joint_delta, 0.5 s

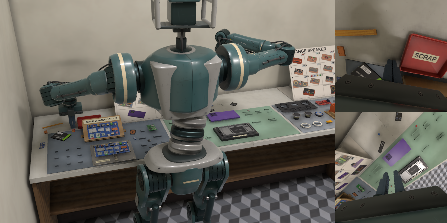R joints 80 72 -76 114 -91 95 -108, 401 -329 241, 1 1 -100, -49 -87 -1, 15. L joints 55 53 -75 69 75 -71 15, 494 409 16, -1 0 -100, 0 -100 0, 1. Torso joints 467. Base. Camera -1133 382 953, 84 -24 -48, -27 -96 1

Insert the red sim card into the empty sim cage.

L500530504550500488520518 B500500500
